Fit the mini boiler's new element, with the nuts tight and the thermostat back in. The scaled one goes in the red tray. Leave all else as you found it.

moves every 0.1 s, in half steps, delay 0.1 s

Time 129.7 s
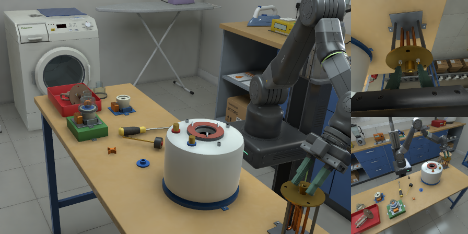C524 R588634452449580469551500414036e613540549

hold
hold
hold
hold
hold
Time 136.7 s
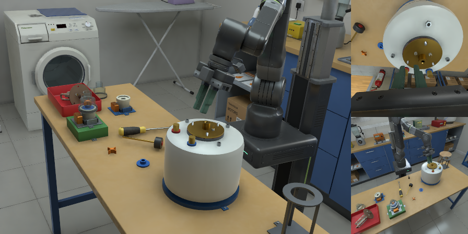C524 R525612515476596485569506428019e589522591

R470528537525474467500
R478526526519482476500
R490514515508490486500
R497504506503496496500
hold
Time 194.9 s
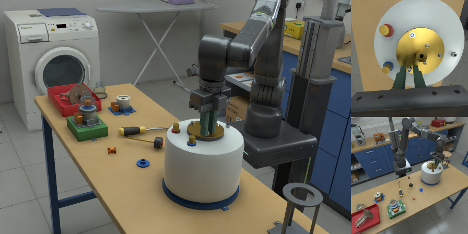C524 R532621495500600500561499579016e581531567

R501500502498384501500
R500500504500384500500
R500498504500384500500
R499498503500384500500
R501498502498392501484
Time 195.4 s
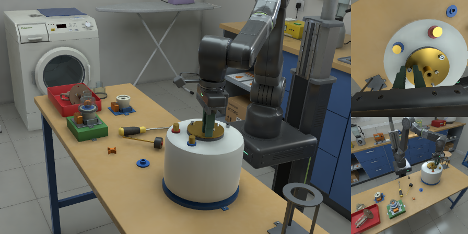C524 R532621495500600500457500590016e581531567

R501498502498434501500
R502498503500476500500
hold
hold
hold
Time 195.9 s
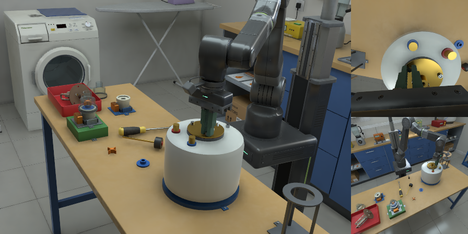C524 R532621495500600500425500566009e581531567

R501498502500550500500
R501498502500598500500
R501498502500614500500
R501498502500614500500
R501498502500616500500
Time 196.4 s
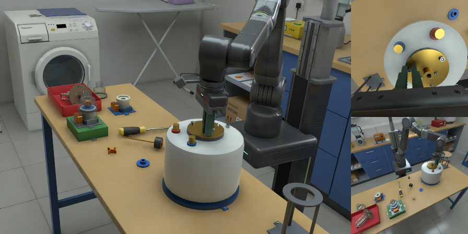C524 R532621495500600500494500600009e581531567

R501498502500616500500
R502498503500616500500
R502498503500616500500
R502498503500616500500
R502498503500616500500
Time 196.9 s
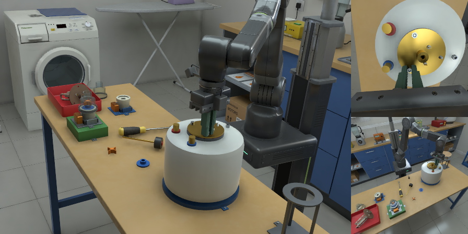C524 R532621495500600500586500551009e581531567

R502498503500616500500
R502498503500616500500
R502498503500616500500
R502498503500616500500
R502498503500616500500
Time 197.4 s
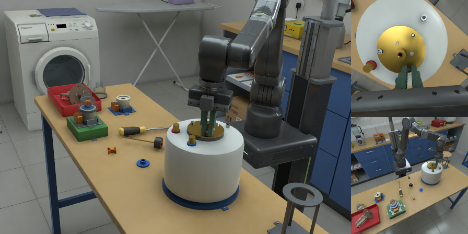C524 R532621495500600500585500447009e581531567

R502498503500616500500
R502498503500614500500
R502498503500614500500
R502496503500616500500
R502496503500616500500
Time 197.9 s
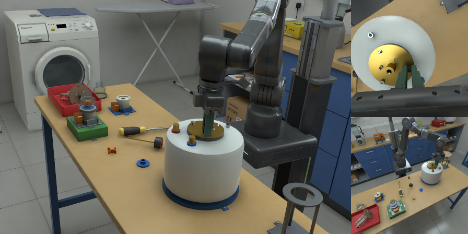C524 R532621495500600500493500400009e581531567

R502496503498616501500
R502496503498616501500
R502496503500616500500
R502496503500608500510
R501496502500568500507
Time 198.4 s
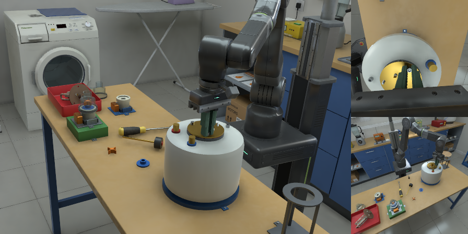C524 R532621495500600500409500458009e581531567

hold
R501496502498504501500
hold
hold
hold
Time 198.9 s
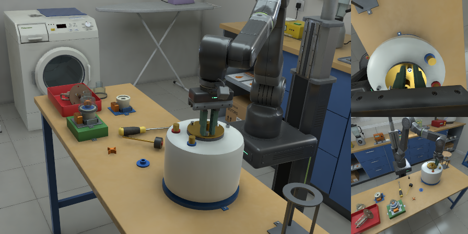C524 R532621495500600500405500468016e581531567

hold
R502498503500450500500
R502500503500402500500
R501498502500386500500
R499498503500386500500
R499498503500384500500
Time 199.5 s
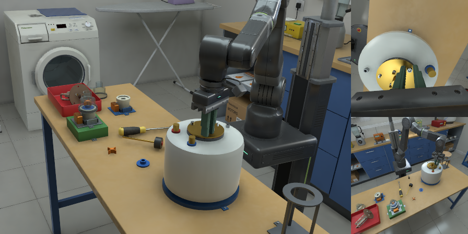C524 R532621495500600500456500410016e581531567

R500498504500384500500
R502498503500384500500
R501498502500384500500
R501500502500384500500
R499500503500384500500
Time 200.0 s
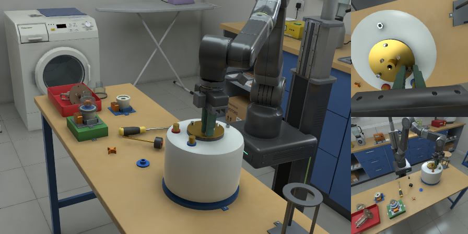C524 R532621495500600500559500419016e581531567

R499498503500384500500
R501498502500384500500
R502498503500384500500
R502498503500384500500
R499498503500384500500
